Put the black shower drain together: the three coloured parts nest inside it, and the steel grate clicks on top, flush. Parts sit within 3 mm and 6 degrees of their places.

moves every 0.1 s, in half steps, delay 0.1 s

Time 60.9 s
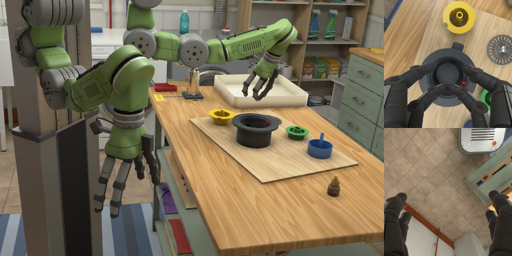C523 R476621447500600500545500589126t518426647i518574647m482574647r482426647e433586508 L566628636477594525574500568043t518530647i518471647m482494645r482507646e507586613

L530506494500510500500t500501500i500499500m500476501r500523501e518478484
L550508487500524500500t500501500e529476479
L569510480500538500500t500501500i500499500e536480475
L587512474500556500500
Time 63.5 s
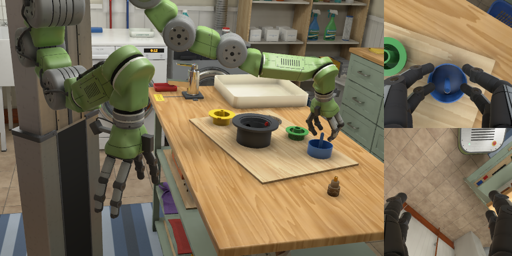C523 R476621447500600500545500589126t518426647i518574647m482574647r482426647e433586509 L629653614525594523568500426044t518530647i518470647m482470647r482530647e537582606

hold
L500504503
hold
L499504501
L497504500501498499500
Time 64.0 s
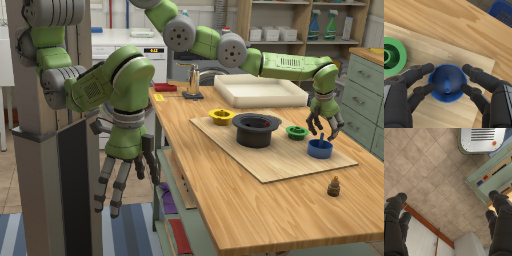C523 R476621447500600500545500589126t518426647i518574647m482574647r482426647e433586509 L629653614525594523568500426044t518530647i518470647m482470647r482530647e537582606

hold
L499502501
hold
hold
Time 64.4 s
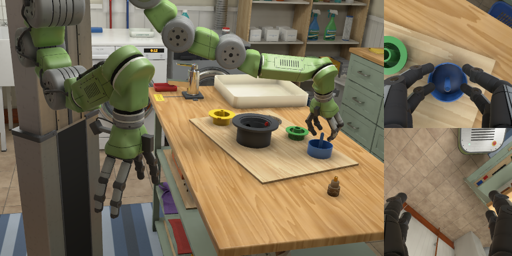C523 R476621447500600500545500589126t518426647i518574647m482574647r482426647e433586509 L628653614525594524568500427044t518530647i518470647m482470647r482530647e537583605

Lm500508500r500492500
Lm500505502r500494501
Lm500505502r500494501
Lm500506501r500493501
Lm500509500r500492500
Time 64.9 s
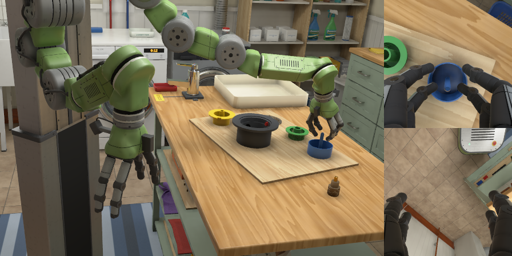C523 R476621447500600500545500589126t518426647i518574647m482574647r482426647e433586509 L628653614525594524568500427044t518530647i518470647m482475648r482523648e537583605

Lm500509499r500491499
Lm500509498r500490498
Lm500510498r500490498
Lm500509498r500492498
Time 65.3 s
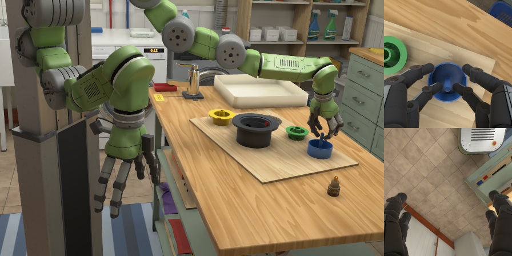C523 R476621447500600500545500589126t518426647i518574647m482574647r482426647e433586509 L628653614525594524568500427044t518530647i518470647m482485647r482514647e537583605

Lm500509498r500491498
Lm500510497r500490497
Lr500489496
L500502503r500488495
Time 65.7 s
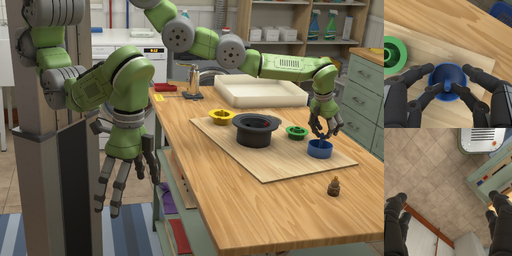C523 R476621447500600500545500589126t518426647i518574647m482574647r482426647e433586509 L628653614525594524568500427044t518530647i518470647m482488648r482511647e537583605

L500492503
L498478504500498500500r500488495
L488460508500488500500
L474448516500474500500
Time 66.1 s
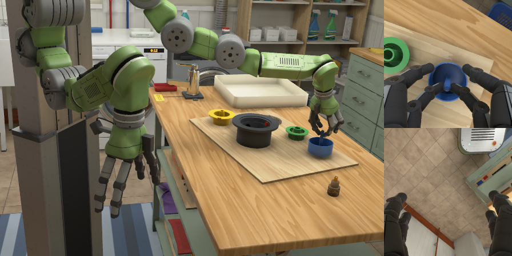C523 R476621447500600500545500589126t518426647i518574647m482574647r482426647e433586509 L628649614525594524569500428044t518530647i518470647m482488648r482510647e536583605

L452440522499458499500
L434438531499444501500
L419446536499434501500
L413454539499430501500
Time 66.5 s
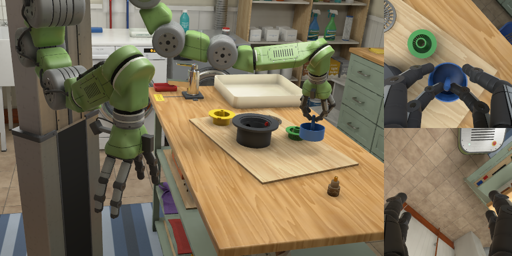C523 R476621447500600500545500589126t518426647i518574647m482574647r482426647e433586509 L614635620515594531592499460044t518530647i518470647m482487648r482510647e528584606

L406464540500428503500
L405470541500428503500
L402480541500428503500
L402486541500428503500
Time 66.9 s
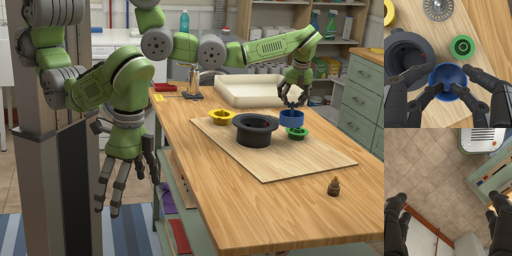C523 R476621447500600500545500589126t518426647i518574647m482574647r482426647e433586509 L593627627498594534599498510044t518530647i518470647m482487648r482510647e519585609

L405496538500430503500
L411502536500434503500
L422508531500444503500
L437510526498454504500
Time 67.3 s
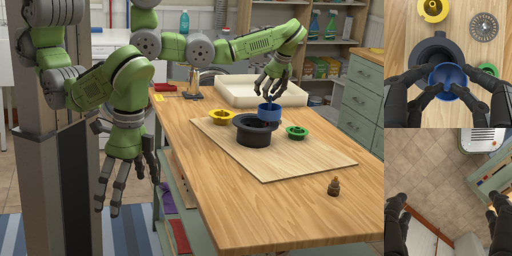C523 R476621447500600500545500589126t518426647i518574647m482574647r482426647e433586508 L574626634484594529585498553044t518530647i518470647m482487648r482510647e510585612

L455512519498466504500
L472510514500478503500
L487508509
hold
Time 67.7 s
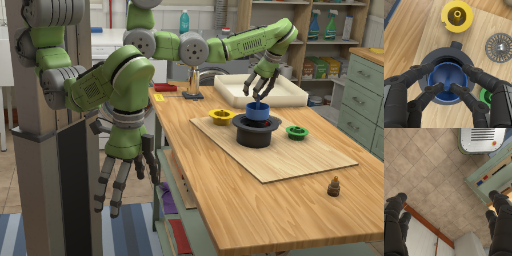C523 R476621447500600500545500589126t518426647i518574647m482574647r482426647e433586508 L567627636478594526574499567044t518530647i518470647m482487648r482510647e507584613

hold
hold
hold
L501506504
